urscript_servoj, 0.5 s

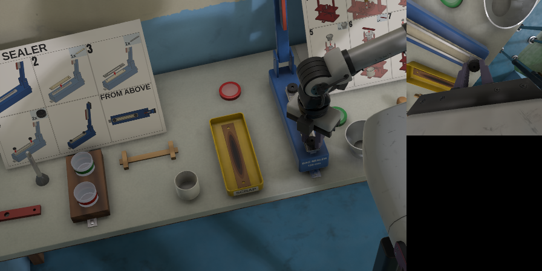R joints 37 104 -101 129 -86 72 137, 575 161 93, 1 0 -100, -73 -68 0, 24. Torso joints 658. Camera -313 453 1384, 60 -3 -80, -19 -98 -10
servoj([0.6460, 1.8235, -1.7610, 2.2588, -1.4962, 1.2653, 2.3982])
rq_move(199)
set_torso([0.658])

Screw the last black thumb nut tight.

servoj([0.6449, 1.8435, -1.7717, 2.2616, -1.4851, 1.2433, 2.9142])
rq_move(164)
